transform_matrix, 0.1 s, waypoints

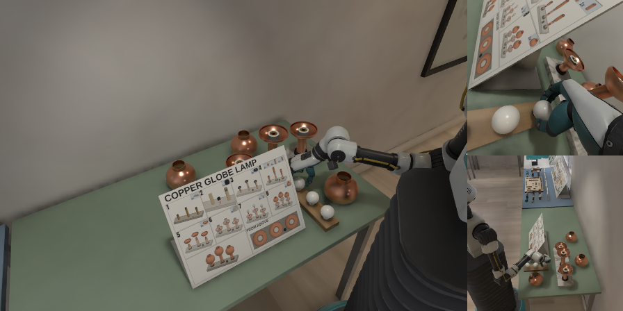R 396 -296 64, 0 0 -100, 98 20 0, 38, tips 15 20 124, 24 72 125, 6 73 125, -10 40 61, -21 40 55. Base. Camera 314 512 857, 30 -71 -64, -94 -35 -5
matrix: -0.198 0.980 0.001 0.396 0.980 0.198 0.004 -0.296 0.004 0.002 -1.000 0.064; gripper: 0.038; thumb: 0.015 0.020 0.124; index: 0.024 0.072 0.125; middle: 0.006 0.073 0.125; ring: -0.010 0.040 0.061; little: -0.021 0.040 0.055
base: 0.000 0.000 0.000

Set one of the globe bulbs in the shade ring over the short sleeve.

matrix: -0.192 0.981 -0.002 0.398 0.981 0.192 -0.001 -0.297 -0.001 -0.003 -1.000 0.091; gripper: 0.023; thumb: 0.016 0.033 0.122; index: 0.023 0.066 0.124; middle: 0.006 0.066 0.124; ring: -0.010 0.040 0.058; little: -0.021 0.040 0.053
